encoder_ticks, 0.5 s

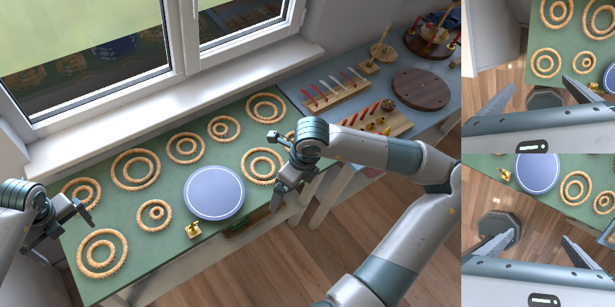R joints 28 107 -8 127 -65 97 -147, 338 -494 293, 0 0 -100, 0 -100 0, 128. L joints 103 8 -93 66 -78 94 -121, 694 -5 240, 0 0 -100, 0 -100 0, 128. Torso joints 608. Base. Camera 200 -42 1131, 34 -43 -83, -75 -66 4
2369,3269,1962,3495,1312,3154,379,128,3219,2139,995,2804,1160,3122,667,128,608,0,0,2048

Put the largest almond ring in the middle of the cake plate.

2375,3266,1951,3489,1309,3155,373,128,3218,2132,994,2795,1160,3124,665,128,608,8,-18,2036
